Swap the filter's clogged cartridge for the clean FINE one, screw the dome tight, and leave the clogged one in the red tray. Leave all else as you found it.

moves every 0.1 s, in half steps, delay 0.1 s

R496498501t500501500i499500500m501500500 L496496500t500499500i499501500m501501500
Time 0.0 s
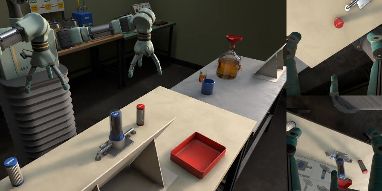C529 R404607460500600500573500569142t500418647i571541647m429541647e356566414 L503608505500600500427500431142t500582647i571459647m429459647e481568570

R496498501500488500500t500509500i492496500m508496500 L493498492500506500500t500491500i492505500m508505500
R496498501500470500500t500512500i490494500m510494500 L486502480499514498500t500488500i490506500m510506500
R496498500499446498500t500511500i491494500m509494500 L475508460499526498500t500489500i490506500m510505500
R497498499499424498500t500508499i491495499m509495499 L463514441499538498500t500492500i491505500m509505500
R496498500500408500500t500506500i491495500m509495500 L456518427500548500500t500494500i490505500m510505500
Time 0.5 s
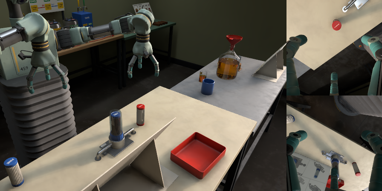C529 R404607461500600500559500581123t500431647i560535647m440535647e355565414 L501609501500600500422500438123t500570647i560465647m440465647e481568568

R496498500500402500500t500505500i491495500m509495500 L453520419500554500500t500495500i490505500m510506500
R497498499500410500500t500506500i490494500m510494500 L452520416500556500500t500495500i490505500m510506500
R498496501500428500500t500507500i490494500m510494500 L452520416500556500500t500493500i490506500m510506500
R496496501500452500500t500508500i490494500m510494500 L452520416500556500500t500492500i490506500m510506500
R496496501500474500500t500508500i490494500m510494500 L452520416500556500500t500492500i496503500m504502500
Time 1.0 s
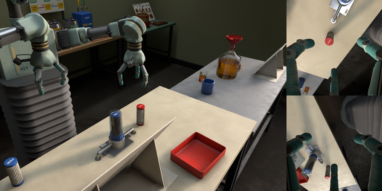C529 R404607460500600500502500600094t500440647i546527647m454527647e353561414 L492614484500600500404500471094t500560647i546473647m454474647e480568554

R496498501t500508500i491495500m509495500 L452520416500556500500t500492500i496503500m504502500
Rt500508500i496498500m504498500 L450520416500556500500t500492500
Rt500508500i497498500m503498500 L450520416499556498500t500501500i499501500m501501500
Ri499499500m501499500 L450520416497556499500t500494499i488507498m512507498e474518414
Rt500507499i488493497m512493497 L453520419498554501500t500496500i499500500m501501500e471516415
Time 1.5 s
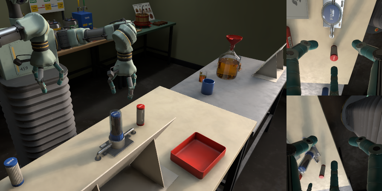C529 R404607460500600500494500600073t500452647i537522647m463522647e353561414 L482618467500600501401500511081t500552647i541477647m459476647e476568538

Rt500504500i499499500m501499500 L456520422498552501500t500490499i490506498m510506498
Rt500508499i492495498m508495498 L463516435500544500500t500498500i505497500m495497500
Rt500502500i505503501m495503501 L469512450499534498500i504498500m496498500
L478506470499522498500
L488502485
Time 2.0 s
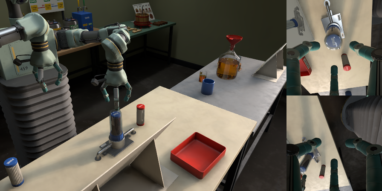C529 R404607460500600500494500600059t500460646i532518646m468518646e353561414 L475622453500600500409500542073t500545646i538478646m462478646e471570524

hold
hold
hold
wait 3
R496496501 L495496504
L495494504
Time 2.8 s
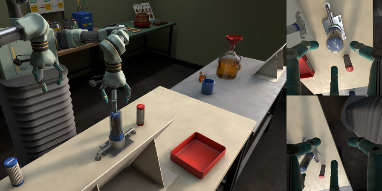C529 R404607460500600500494500600066t500459646i536521646m464521646e353561414 L474623451500600500411500545075t500546646i540477646m460477646e470570522

R497496503
R497496503
hold
hold
L496500501t500499500i499500500m501500500
L496516501t500495500i496502500m504502500
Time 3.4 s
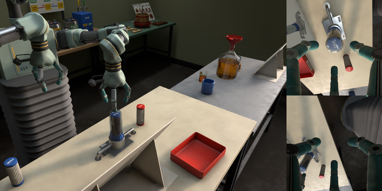C529 R404607460500600500494500600066t500459646i536521646m464521646e353560414 L474622452500600500411500545075t500546646i540477646m461477646e470570522

L496536501
L497554503t500495500i496502500m504502500
L497564503t500495500i496502500m504502500
L497568503t500495500i496502500m504502500
L498568501t500495500i496502500m504502500
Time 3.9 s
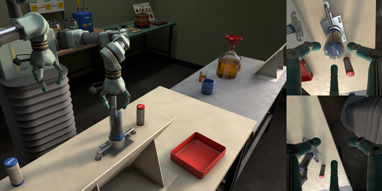C529 R404607460500600500494500600066t500459646i536521646m464521646e353560414 L474632452500600500411500545063t500539647i535480646m465480646e471575522

L498562501t500495500i496502500m504502500
L499552503t500495500i496502500m504503500
L499532503t500495500i496502500m504503500
L499516503t500500499i496503500m504503500
Lt500501500i501500500m504502500
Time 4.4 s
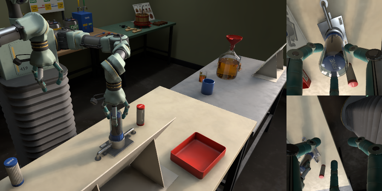C529 R404607461500600500494500600066t500459646i536521646m464521646e353560414 L474643452500600500411500545052t500533647i530482646m470483646e472582523

Lt500493498i493504498m507504498
Lt500481494i480511492m520511492
L496500501t500472488i468518483m531517483
L496500501500492500500t500471487i466519481m533519481
L498498501500480500500
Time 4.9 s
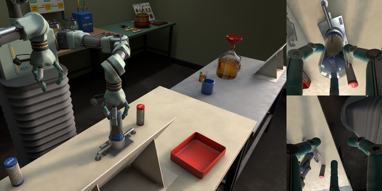C529 R404607461500600500494500600066t500459646i536521646m464521646e353560414 L474643452500600500411500545048t500531646i529484646m472484646e472583523

L498498501500460500500e497516492
L498498501500438500500
L497498499498404501500i464516482m530521482
L497498499498374501500
L498498501498352501500
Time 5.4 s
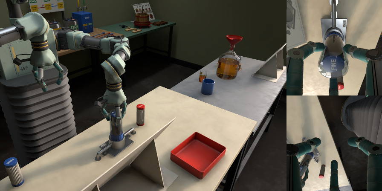C529 R404607461500600500494500600066t500459646i536521646m464521646e353560414 L474643452500600500400500507048t500531646i530485646m474483645e472585523

L498498501500344500500e497530492
L498498501500342500500
L498498501500342500500
L499498503500342500500
L499498503500342500500e493534492
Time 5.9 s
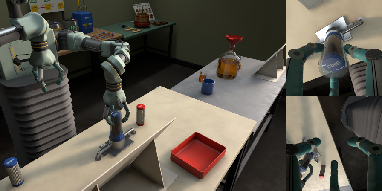C529 R404607460500600500494500600066t500459646i536521646m464521646e353561414 L473643452500600500447500415048t500531646i529484646m472484646e472590522

L499498503498342501500
L499498503498342501500
L499498503500342500500
L499498503500342500500e489536487
L497498503500346500500
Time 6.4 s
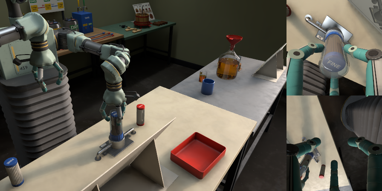C529 R404607460500600500494500600066t500459646i536521646m464521646e353560414 L474643451500600500553500415048t500531646i528484646m472485646e471596521

L497498503500350500500e491524488
L497498503500354500500e495508491
L497498503500356500500
L497498503500358500500e496502495
L497498503500358500500e496502495
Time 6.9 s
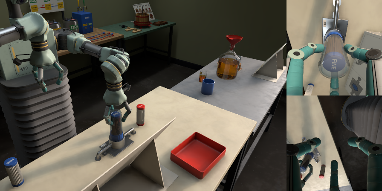C529 R404607460500600500494500600066t500459646i536521646m464521646e353560414 L474643452500600500600500504048t500531646i528484646m472485646e470600520

L496498501500356500500e497498497
L496498501500356500500
L496498501500356500500e496502495
L496498501500358500500e497498492
L496498501500364500500e498496494
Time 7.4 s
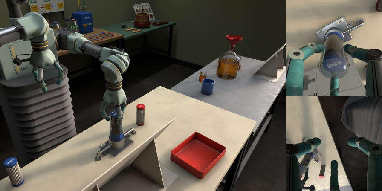C529 R404607461500600500494500600066t500459646i536521646m464521646e353560414 L474643452500600500550500587048t500531646i528484646m472485646e470600520

L496498501500402500500
L498498501500444500500
hold
hold
Lm533518481
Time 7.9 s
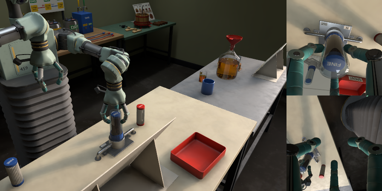C529 R404607461500600500494500600066t500459646i536521646m464521646e353560415 L474642452500600500499500600048t500531646i528483646m472485646e470600520

hold
L496498501t500486495i482510493m518510493
L496498501500502500500t500501500i499500500m500501500e499492498
L496496501500504500500t500501500i501499500m499500500e501488502
L496496501500506500500t500502500i502499500m498499500e500488500
L496496501500532500500t500503500i503498500m498498500e503474501
L496496501499576498500
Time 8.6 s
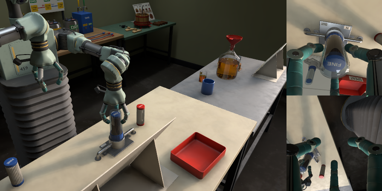C529 R404607460500600500494500600066t500459646i536521646m464521646e353560414 L473642452500600500500500600053t500534646i530482646m469484646e471599521

L497496503499620498500i502499500
L497496503500644500500
L498496501500654500500t500501500i501500500m499499500
L498496501500656500500
L498498501500656500500t500502500
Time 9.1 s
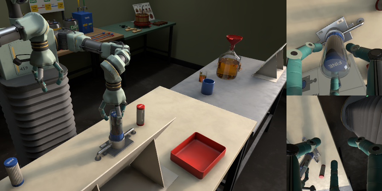C529 R404607461500600500494500600066t500459646i536521646m464521646e353560414 L473642452500600500569500572058t500537646i532481646m468482646e472592522

L499498503500658500500
L499498503500658500500i501500501m500499501
L499496503500658500500
L498496501500656500500t500500501
L498498501500656500500e495484491
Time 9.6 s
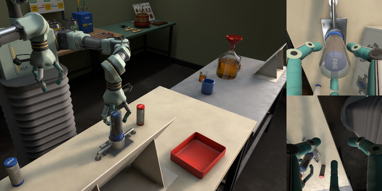C529 R404607460500600500494500600066t500459646i536521646m464521646e353560414 L473642452500600500595500470061t500538646i533481647m467481647e472585523

L496498501499658498500
L497498503499658498500
L499496503499658498500
L499496503500658500500
L498498501500658500500
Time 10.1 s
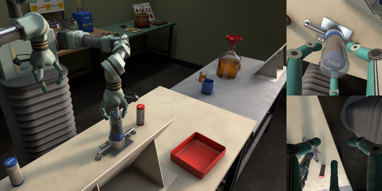C529 R404607460500600500494500600066t500459646i536521646m464521646e353560414 L473642452500600500516500401061t500538647i533481647m467481647e472581523

L496498501500658500500
L496498501500656500500
L496498501500656500500
L498496501500658500500
L498496501500658500500
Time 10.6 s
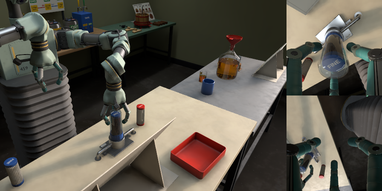C529 R404607460500600500494500600066t500459646i536521646m464521646e353560415 L473643452500600500419500442061t500538647i533481647m467481647e471577522

L498498501500632500500
L499498503500584500500
hold
hold
hold
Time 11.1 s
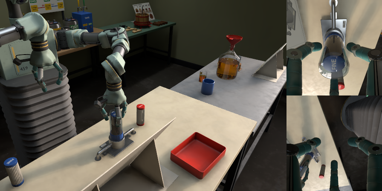C529 R404607460500600500494500600066t500459646i536521646m464521646e353560414 L473643452500600500402500519061t500538647i533481647m467481647e471574522

hold
L496496501499498498500t500495500i496502500m504503500
Lt500494500i495503500m505503500e499512492
L496496501499496498500t500494500i495503500
L496498501500488500500t500494500i495503500m501500500
L496498501500446500500t500494498i493504498m508504498
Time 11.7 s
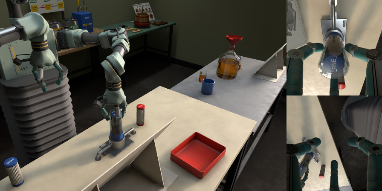C529 R404607460500600500494500600066t500459646i536521646m464521646e353560414 L473642452500600500402500519053t500534647i530483647m470483647e471575522

L499498503500400500500t500484494i479511491m521513491
L499498503500364500500t500474488i468518482m533521482
L499496503498350501500t500472487i465519479m535522479
L499496503498344501500i465518480m534522480
L497496503500342500500m533522480
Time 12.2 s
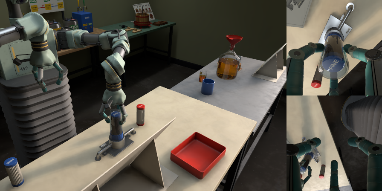C529 R404607460500600500494500600066t500459646i536521646m464521646e353560414 L473643451500600500410500455048t500531646i529485646m472482646e471577522

L497496503500342500500
L497496503500342500500
L497496503500342500500
L495496504500342500500e499528498
L495496504500342500500
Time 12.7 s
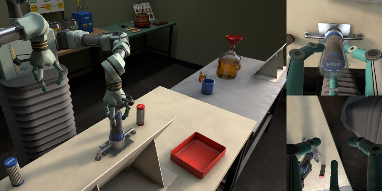C529 R404607460500600500494500600066t500459646i536521646m464521646e353560414 L474643451500600500500500400048t500531646i529485646m473482646e472580522

L495496504498342501500
L495496504498342501500i465517480m532523480
L494496502500342500500
L494496502500342500500
L494496502500342500500i466516481
